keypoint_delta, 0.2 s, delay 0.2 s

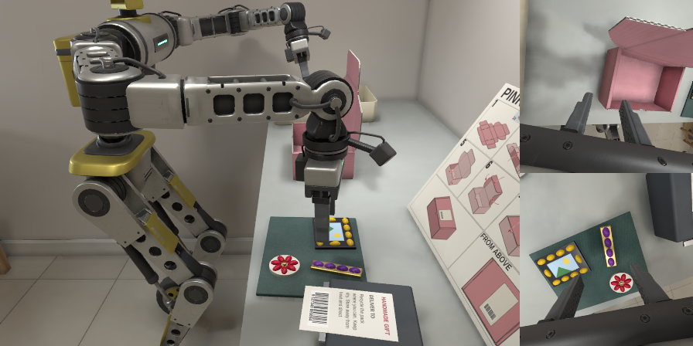R 87 351 526, 1 100 0, -28 1 -96, 70. L 127 272 1143, 17 93 -32, -10 -31 -95, 40. Base. Camera 1230, -3 44 90, 100 6 0

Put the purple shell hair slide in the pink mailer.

R515518488502500497491498500 L500500500 B500500500
